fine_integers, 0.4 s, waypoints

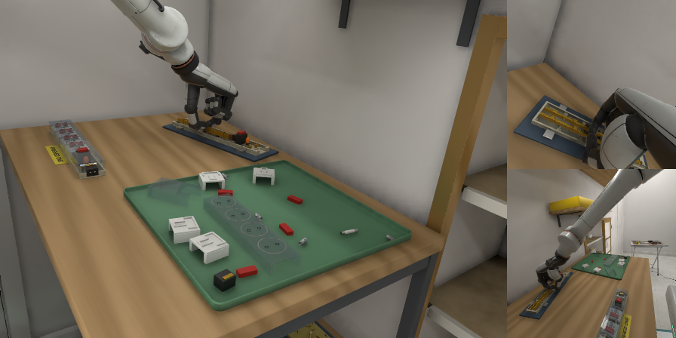R 688 192 24, 4 5 -100, 98 18 5, 0, tips 24 57 154, 26 76 157, 9 64 89, -14 61 79, -32 59 72. Camera 207 -762 365, 51 77 -38, 85 -53 8
68760,19237,2399,20081,24108,994,0,2407,5690,15434,2622,7648,15673,901,6396,8938,-1422,6076,7923,-3153,5898,7237

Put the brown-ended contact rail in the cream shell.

68763,19296,1970,20094,24099,1001,43,2520,6363,15115,2725,6944,15262,898,6400,8932,-1439,6109,7883,-3053,5899,7316
